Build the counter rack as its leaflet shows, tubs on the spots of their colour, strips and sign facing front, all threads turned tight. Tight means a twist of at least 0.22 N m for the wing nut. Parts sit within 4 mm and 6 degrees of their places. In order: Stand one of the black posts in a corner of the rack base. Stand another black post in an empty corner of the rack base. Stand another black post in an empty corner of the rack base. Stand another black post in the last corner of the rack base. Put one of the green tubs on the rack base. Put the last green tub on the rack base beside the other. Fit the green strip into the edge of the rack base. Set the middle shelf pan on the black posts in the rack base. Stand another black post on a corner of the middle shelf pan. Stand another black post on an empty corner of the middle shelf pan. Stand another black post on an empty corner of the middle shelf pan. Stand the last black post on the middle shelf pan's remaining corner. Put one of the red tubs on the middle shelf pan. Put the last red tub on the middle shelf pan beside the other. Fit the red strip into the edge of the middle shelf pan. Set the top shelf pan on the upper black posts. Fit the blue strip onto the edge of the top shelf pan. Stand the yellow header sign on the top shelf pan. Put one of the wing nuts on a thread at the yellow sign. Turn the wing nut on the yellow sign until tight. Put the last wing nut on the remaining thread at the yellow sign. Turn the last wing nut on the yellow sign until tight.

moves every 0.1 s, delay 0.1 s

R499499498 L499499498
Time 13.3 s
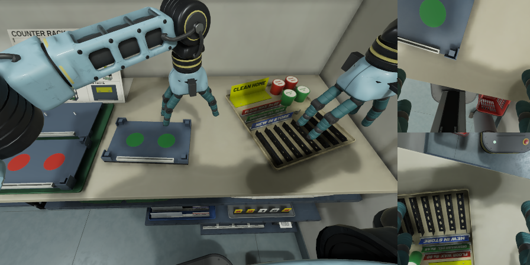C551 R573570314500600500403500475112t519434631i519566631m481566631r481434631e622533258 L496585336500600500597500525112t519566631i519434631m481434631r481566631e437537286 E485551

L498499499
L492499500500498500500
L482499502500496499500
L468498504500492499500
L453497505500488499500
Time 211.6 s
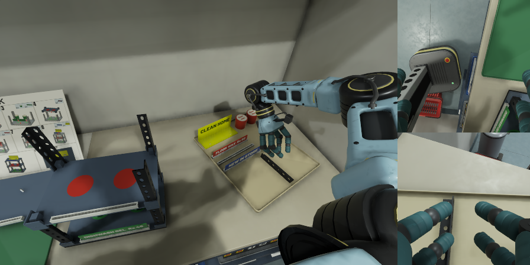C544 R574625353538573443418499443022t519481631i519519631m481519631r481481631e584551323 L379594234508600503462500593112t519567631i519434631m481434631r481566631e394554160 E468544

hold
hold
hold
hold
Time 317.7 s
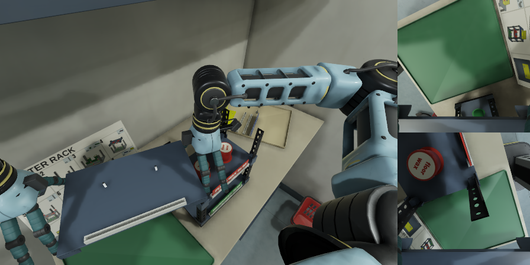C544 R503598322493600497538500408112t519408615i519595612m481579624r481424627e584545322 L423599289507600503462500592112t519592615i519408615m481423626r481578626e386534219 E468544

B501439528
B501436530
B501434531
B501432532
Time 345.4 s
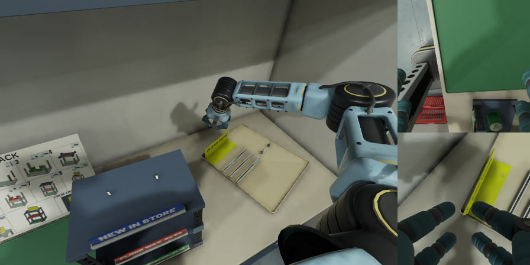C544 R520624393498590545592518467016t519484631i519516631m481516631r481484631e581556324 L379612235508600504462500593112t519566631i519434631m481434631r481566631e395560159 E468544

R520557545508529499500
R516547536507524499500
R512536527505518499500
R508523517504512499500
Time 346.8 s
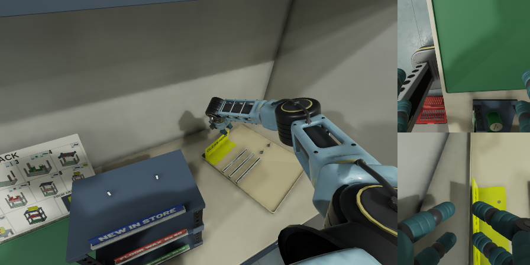C544 R529648413520584550571522433016t519484631i519516631m481516631r481484631e560569329 L379613235508600503463500593112t519566631i519434631m481434631r481566631e395560159 E468544

hold
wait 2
R501502499 L501502499
R501509499e498508501 L501508499e498508502
R501517499e498517501 L501517499e498517502
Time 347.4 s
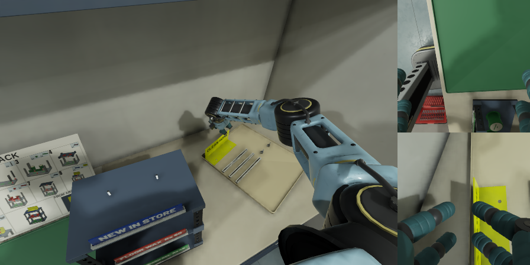C544 R528648413520584550571523433016t519484631i519516631m481516631r481484631e559569329 L379613235508600503462500593112t519566631i519434631m481434631r481566631e395560159 E468544

R501524499e498525501 L501524499e498525502
R501525499e499527500 L501525499e499527502
R501520499e499522500 L501521500e499521502
R501512499
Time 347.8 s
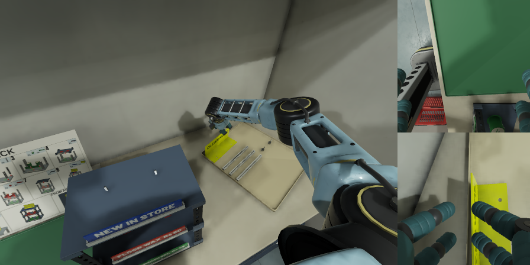C544 R528648413520584550571522433016t519484631i519516631m481516631r481484631e559569329 L379612235508600503462500593112t519566631i519434631m481434631r481566631e395560159 E468544

hold
hold
hold
R500504499t500498500i500502500m500502500r500498500
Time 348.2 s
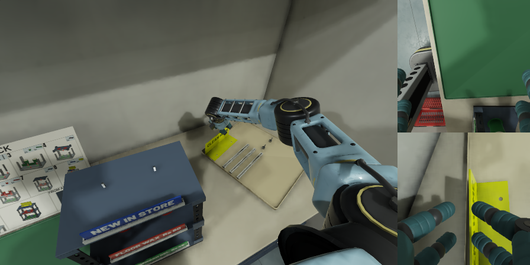C544 R529648413520584550571523433016t519484631i519516631m481516631r481484631e559569329 L380613235508600503462500593112t519566631i519434631m481434631r481566631e395560159 E468544

R500509499
R500518499
R500525499
R501531499
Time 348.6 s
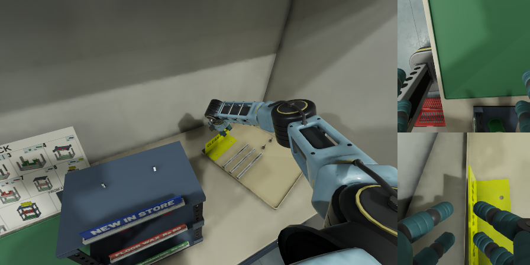C544 R528651413520584550571522433019t519482631i519517631m481518631r481482631e558570329 L380613235508600503462500593112t519566631i519434631m481434631r481566631e395560159 E468544

R500533499
R501528499
R501521499
R501512498
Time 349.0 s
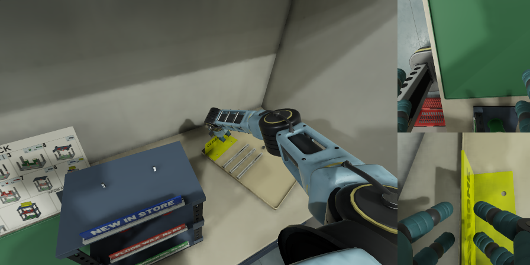C544 R528661413520584550571522433020t519482631i519518631m481518631r481482631e552576328 L380613235508600503462500593112t519566631i519434631m481434631r481566631e395560159 E468544

hold
hold
hold
L501499499
hold
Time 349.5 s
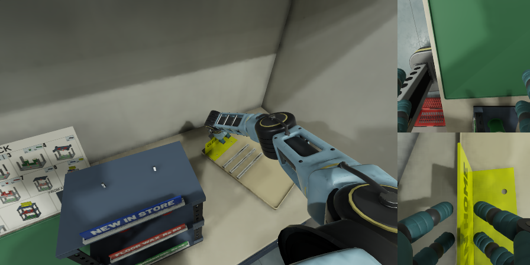C544 R528663413520584550571522433020t519482631i519518631m481518631r481482631e550578327 L380613235508600503462500593112t519566631i519434631m481434631r481566631e395560159 E468544

Rt500505500i500494500m500495500r500506500
hold
Rt500505500m500495500r500506500
Rt500505500i500494500m500495500r500506500
Rt500505500i500494500m500495500r500506500
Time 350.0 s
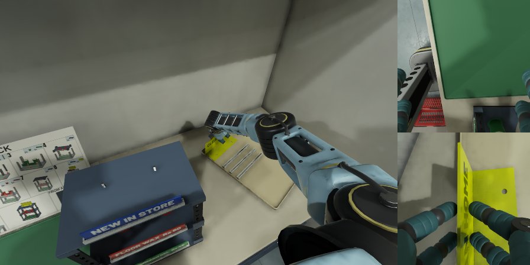C544 R528663413520584550571522433009t519487631i519512631m481513631r481488631e550578327 L380613235508600503462500593112t519566631i519434631m481434631r481566631e395560159 E468544

Rt500505500i500494500m500495500r500506500
Rt500503500i500495500m500500499r500505500
Rt500508496i500488494m500486494r500512494
Rt500517491i500476485m500474485r500523485
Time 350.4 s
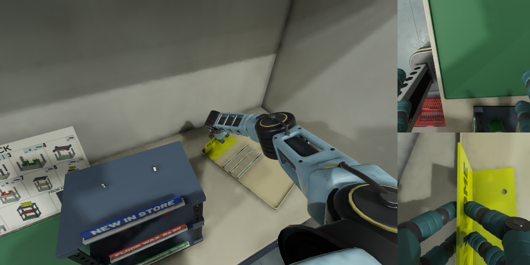C544 R528663413520584550571522433000t519491632i519507632m481511631r481494632e550578327 L380613235508600503462500593112t519566631i519434631m481434631r481566631e395560159 E468544

Rt500523486i500468476m500466477r500531477
Rt500522487m500468478
Rt500521487i500470478r500529478
Rm500469479
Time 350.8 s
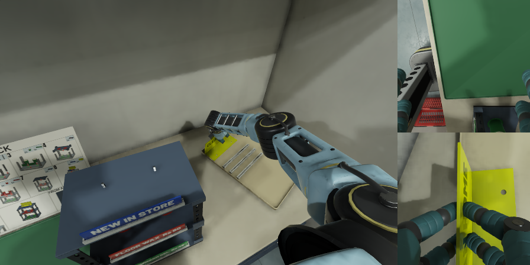C544 R528663413520584550571522433000t518492630i519505630m481509630r481496630e550578327 L380613235508600503463500593112t519566631i519434631m481434631r481566631e395560159 E468544

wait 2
R501497499
R501494499
R501487499
R500481499
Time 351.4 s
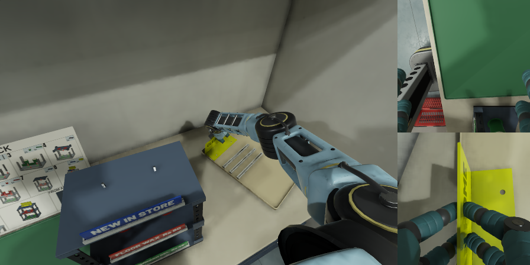C544 R528662413520584550571522433000t518492630i519505630m481509630r481496630e550578327 L380613235508600503462500593112t519566631i519434631m481434631r481566631e395560159 E468544

R501472499
R501465499
R501461499
R501459499
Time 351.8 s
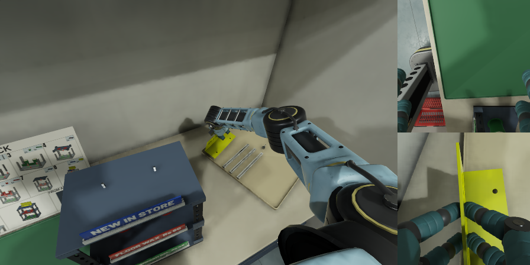C544 R528656413520584550571523433000t518493629i519506630m481509630r481496630e555573328 L380613235508600503462500593112t519566631i519434631m481434631r481566631e395560159 E468544

R501463499
R501468499
R501476499
R501483499
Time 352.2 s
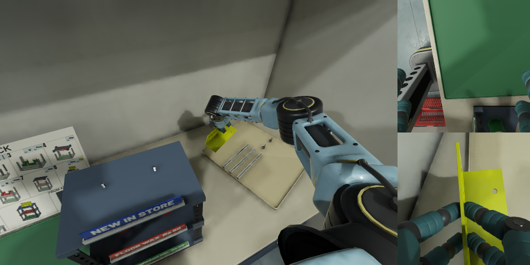C544 R528645413520584550571523433000t518493629i519506630m481509630r481496630e561567329 L380613235508600503462500593112t519566631i519434631m481434631r481566631e395560159 E468544

R501490499
hold
Ri500469477r500528480
hold
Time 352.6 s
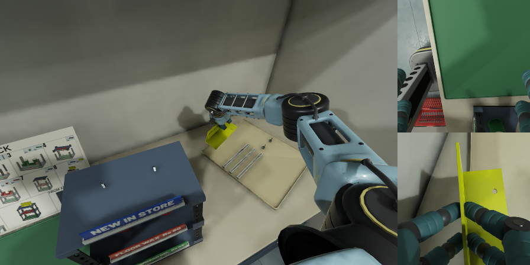C544 R528641413520584550571523433000t518493629i519506630m481509630r481496630e562566329 L380613235508600503462500593112t519566631i519434631m481434631r481566631e395560159 E468544

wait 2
R500494499
R500489499
R500480499
R501474498
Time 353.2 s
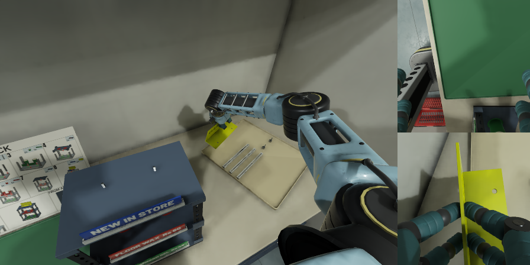C544 R528639413520584550571523433000t518493629i519506630m481509630r481496630e562565329 L380613235508600503462500593112t519566631i519434631m481434631r481566631e395560159 E468544

R501473498
R501477499
R501485499
hold
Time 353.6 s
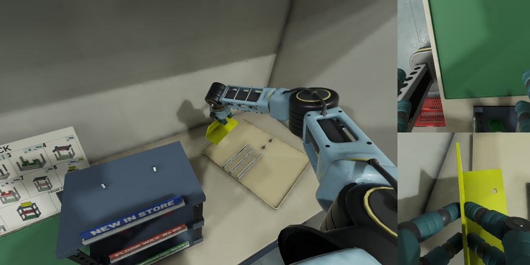C544 R528632413520584550571523433000t518493629i519506630m481509630r481496630e565562329 L380613235508600503462500593112t519566631i519434631m481434631r481566631e395560159 E468544

hold
hold
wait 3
R501498498
hold
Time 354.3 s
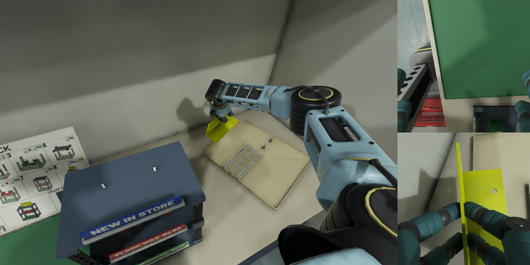C544 R528630413520584550571523433000t518493629i519506630m481509630r481496630e565561329 L380613235508600503462500593112t519566631i519434631m481434631r481566631e395560159 E468544

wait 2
Rt500519489i500468476
B499504496
B499511489
B498520480
B497529472
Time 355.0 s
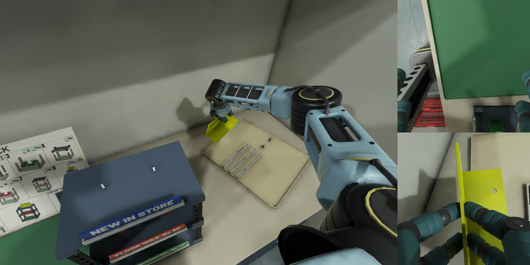C544 R528631412520584550571523433000t518493629i519506630m481509630r481496630e565561329 L379612235508600503462500593112t519566631i519434631m481434631r481566631e394560158 E468544

B496537464
B496544457
B496550451
B495556445
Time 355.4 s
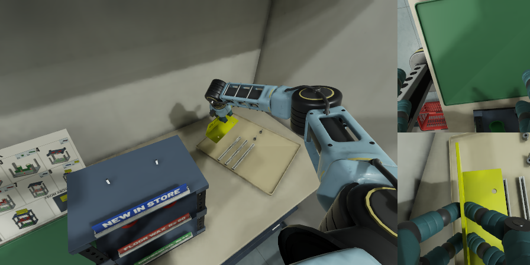C544 R528630412520584550571523433000t518493629i519506630m481509630r481496630e565561329 L379613235508600503462500593112t519566631i519434631m481434631r481566631e395560159 E468544

B495561441
B495565437
B496567434
B496569432
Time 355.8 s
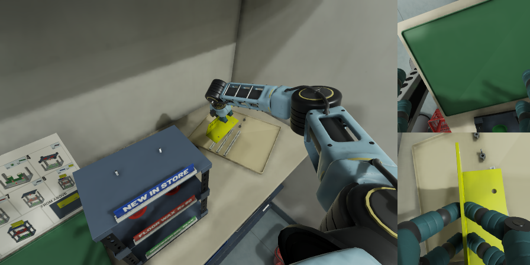C544 R528630413520584550571523433000t518493629i519506630m481509630r481496630e565561329 L379612235508600503462500593112t519566631i519434631m481434631r481566631e394560159 E468544

B495569433
B495568434
Ri500468475m500468478r500527481 B495566435
B496564437
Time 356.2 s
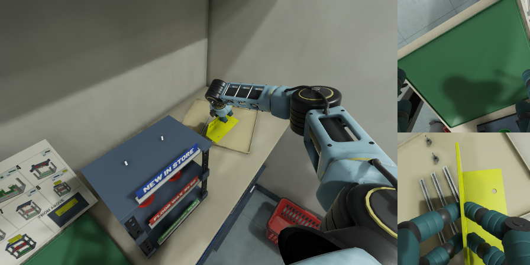C544 R528630413520584550571523433000t518493629i519506630m481509630r481496630e565561330 L379613235508600503462500593112t519566631i519434631m481434631r481566631e395560159 E468544

B495560442
B496554447
B496548453
B496541459
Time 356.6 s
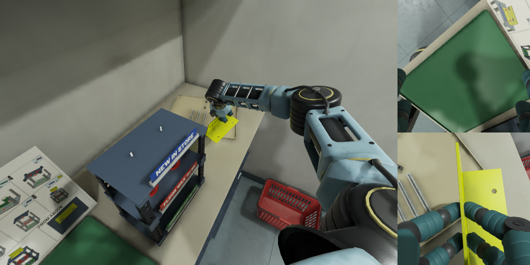C544 R528630413520584550571523433000t518493629i519505630m481509630r481496630e566561330 L380613235508600504463500593112t519566631i519434631m481434631r481566631e395560160 E468544

B496534467
B497526474
B498518483
R502500500 B499509491
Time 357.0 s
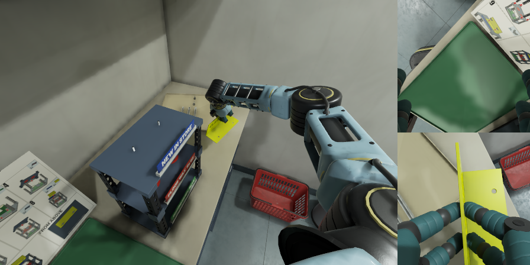C544 R529630413520584550571523433000t518493629i519505630m481509630r481496630e566561330 L380613235508600504462500593112t519566631i519434631m481434631r481566631e396560160 E468544

L502499500
hold
hold
hold
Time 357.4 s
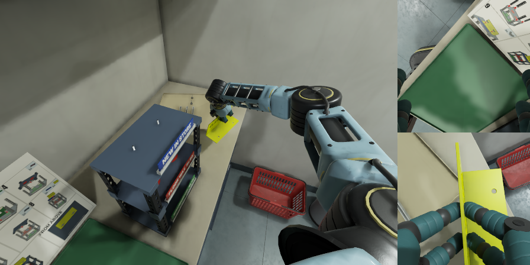C544 R529630413520584550571523433000t518493629i519505630m481509630r481496630e566561330 L380613235508600503463500593112t519566631i519434631m481434631r481566631e395560159 E468544

hold
hold
hold
hold
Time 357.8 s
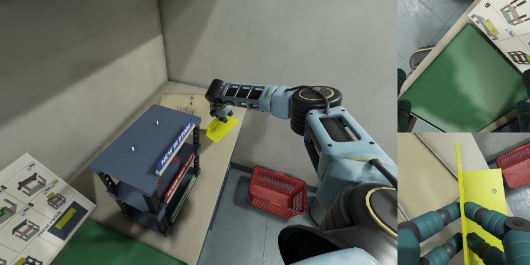C544 R528630413520584550571523433000t518493629i519505630m481509630r481496630e566561330 L379613235508600503462500593112t519566631i519434631m481434631r481566631e395560159 E468544

R499493498501500499500
R497484497502500497500
R492470495505499495500
R488456493507499492500
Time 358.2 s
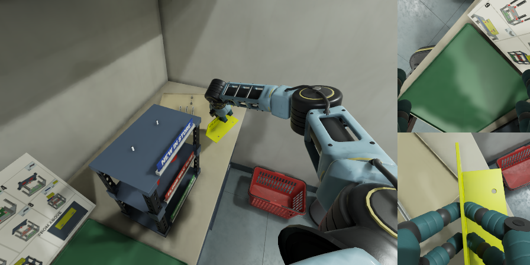C544 R528629412521584551571522434000t518493629i519505630m481509630r481496630e566561329 L379613235508600503462500593112t519566631i519434631m481434631r481566631e395560159 E468544

R484441492510498490500
R481430490511498488500
R478423489513498486500
R476420488513498486500
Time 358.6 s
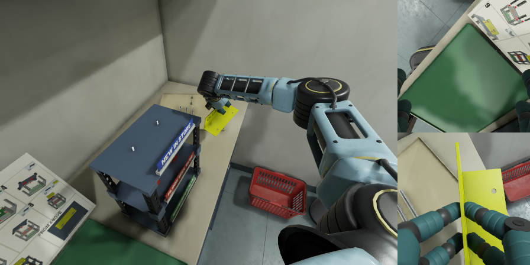C544 R524614411527577558575521437000t518493629i519505630m481509630r481496630e566556330 L379613235508600503462500593112t519566631i519434631m481434631r481566631e395560159 E468544

R473420487514498485500
R469421486514498485500
R463424483515498484500e467474503
R458428481514498484500e462472501
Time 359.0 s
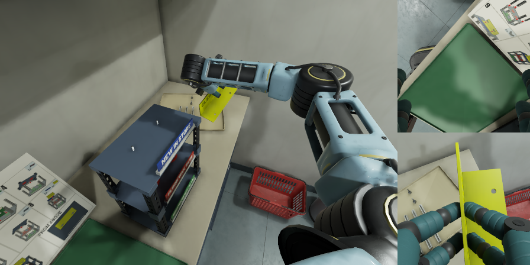C544 R515587407537561570580518442000t518493629i519505630m481509630r481496630e560547331 L379613235508600503462500593112t519566631i519434631m481434631r481566631e395560159 E468544

R452433478513497485500
R446438475510496488500e451469496
R440448473504496492500e446470492
R435459471498496496500
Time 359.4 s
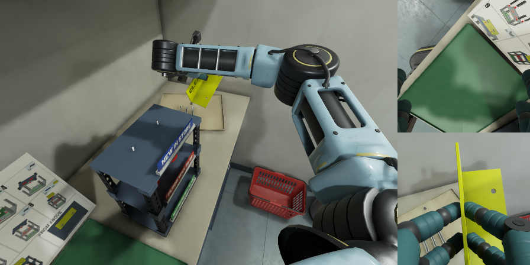C544 R502569402542547578583514447000t518493629i519505630m481509630r481496630e551540331 L379613235508600503463500593112t519566631i519434631m481434631r481566631e395560159 E468544

R430475469489495502500
R429492468481494507500
R433510470473494512500
R440523473468494514500i500467474r500527482
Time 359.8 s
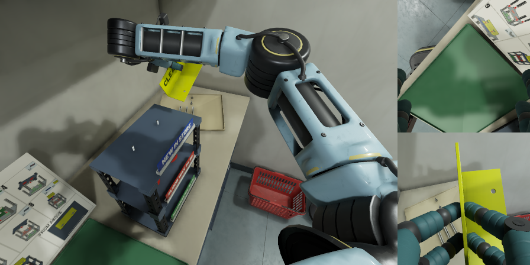C544 R482559394539552576586509449000t518493629i519505630m481509630r481496630e533534327 L380613235508600503462500593112t519566631i519434631m481434631r481566631e395560159 E468544

R447531470467495515500
R452535463470496514500
R456531449478497511500
R461524438486498507500
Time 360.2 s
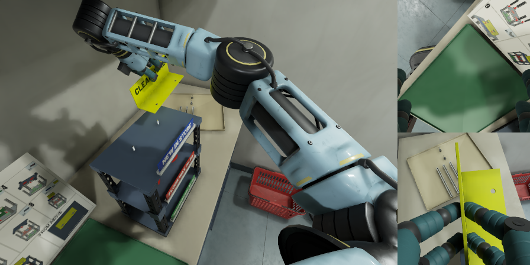C544 R464568384527579556587505451000t518493629i519505630m481509630r481496630e518537322 L380613235508600503462500593112t519566631i519434631m481434631r481566631e396560159 E468544

R467516435
R473511439497499502500
R481508452
R487506465
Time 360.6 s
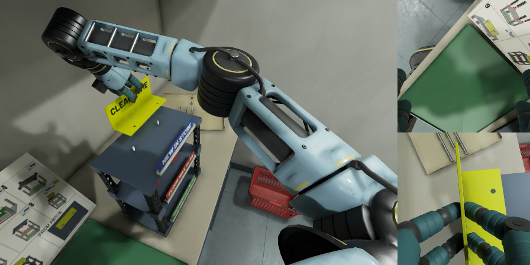C544 R450575364520586546588505453000t518493629i519505630m481509630r481496630e513539320 L380613235508600504462500593112t519566631i519434631m481434631r481566631e396560159 E468544

R494503480
R498501490
hold
hold
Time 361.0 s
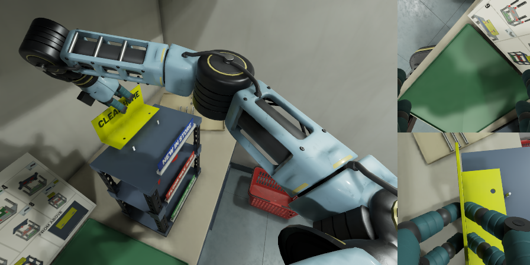C544 R448576358520586546588505453000t518493629i519505630m481509630r481496630e512539319 L380613235508600503462500593112t519566631i519434631m481434631r481566631e396560159 E468544

R502499498
hold
hold
R504500499499500500500
